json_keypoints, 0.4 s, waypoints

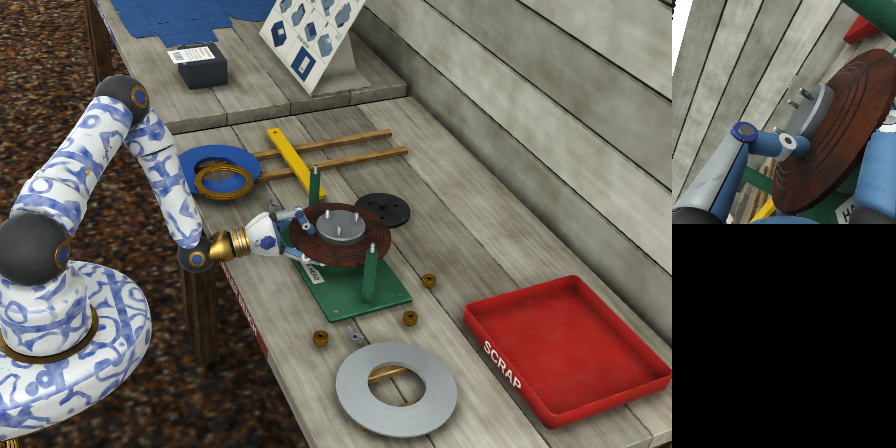R 595 116 116, 97 -14 19, 19 -3 -98, 114, tips 0 19 118, 73 48 144, -73 48 144. Base. Camera 73 -1022 1063, 35 71 -61, 92 -40 6
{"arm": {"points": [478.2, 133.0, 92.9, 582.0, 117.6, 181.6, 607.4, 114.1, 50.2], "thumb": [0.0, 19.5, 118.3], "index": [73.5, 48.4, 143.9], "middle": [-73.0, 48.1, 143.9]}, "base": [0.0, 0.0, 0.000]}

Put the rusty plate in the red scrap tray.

{"arm": {"points": [476.6, 133.9, 89.3, 574.5, 119.5, 183.0, 607.9, 114.5, 57.9], "thumb": [0.0, 33.5, 84.8], "index": [68.5, 35.1, 149.0], "middle": [-69.2, 35.6, 148.0]}, "base": [-0.1, 0.0, 0.000]}
